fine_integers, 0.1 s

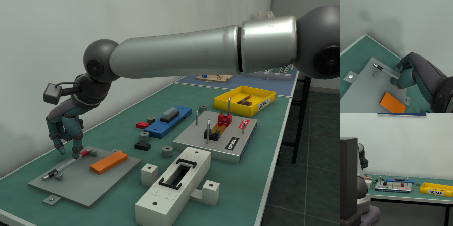R 772 310 43, 0 0 -100, 99 15 0, 12, tips 15 28 124, 15 66 125, 6 44 74, -10 40 66, -22 39 60. Camera 269 613 346, 56 -75 -36, -80 -60 0
77247,31046,4284,20425,23819,-41,1235,1509,2756,12434,1526,6606,12510,585,4378,7423,-967,4027,6580,-2163,3919,5958

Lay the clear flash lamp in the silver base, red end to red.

77264,31098,3425,20424,23817,-44,1179,1514,2728,12429,1492,6633,12493,571,4396,7453,-967,4025,6573,-2146,3921,5963
